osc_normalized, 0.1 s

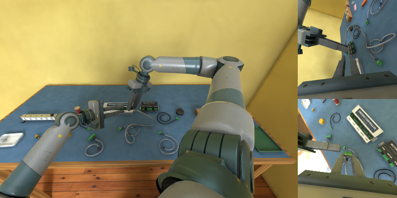R 502 -468 150, 21 32 -92, -14 -92 -36, 30. L 539 -425 151, -12 -92 -36, -26 38 -89, 17. Camera 129 -100 597, 46 -66 -60, -82 -57 1

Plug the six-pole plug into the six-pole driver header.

[-0.017, -0.049, -0.049, -0.051, -0.012, -0.086, 0.68, 0.018, 0.104, 0.043, 0.000, 0.000, 0.000, 0.74]
